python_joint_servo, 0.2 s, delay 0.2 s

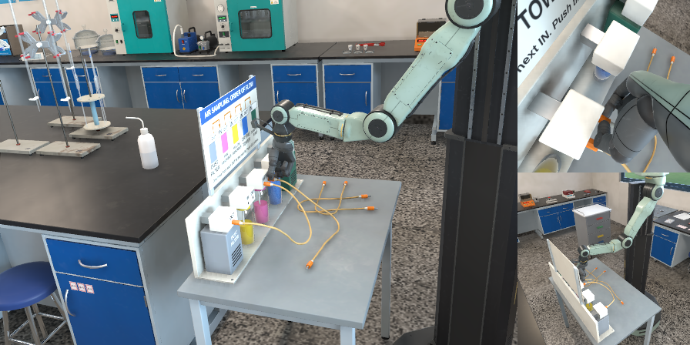R joints 75 29 69 -4 -90 85, 267 -595 162, 54 8 -84, -77 -36 -53, 0, tips 22 42 128, 24 68 131, 8 54 75, -13 51 68. Torso joints 832. Base. Camera 1372 592 895, -61 -69 -39, -72 69 -9
arm.servo_j([1.303, 0.498, 1.210, -0.068, -1.567, 1.488])
arm.gripper.move(0.000)
arm.move_thumb(0.022, 0.042, 0.128)
arm.move_index(0.024, 0.068, 0.131)
arm.move_middle(0.008, 0.054, 0.075)
arm.move_ring(-0.013, 0.051, 0.068)
torso.move(0.832)
base.move(0.000, 0.000, 0.000)

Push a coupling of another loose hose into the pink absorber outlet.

arm.servo_j([1.305, 0.499, 1.208, -0.068, -1.566, 1.485])
arm.gripper.move(0.003)
arm.move_thumb(0.022, 0.041, 0.128)
arm.move_index(0.024, 0.071, 0.131)
